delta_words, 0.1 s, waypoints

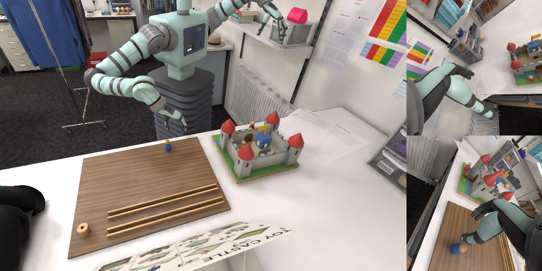R -96 512 636, 1 100 0, 99 -1 -15, 45, tips 13 11 105, 18 68 106, 4 68 106. L 286 212 903, 0 100 0, -82 0 58, 81, tips 13 10 103, 18 -89 104, 3 -90 105. Base. Camera 1567, 2 65 76, 100 -4 0

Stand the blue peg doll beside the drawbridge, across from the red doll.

R left 31 down 16 near 25 cw 2 tipleft 1 open 1t500499500i500500500m500500500 L right 1 tipaway 0 B500500500
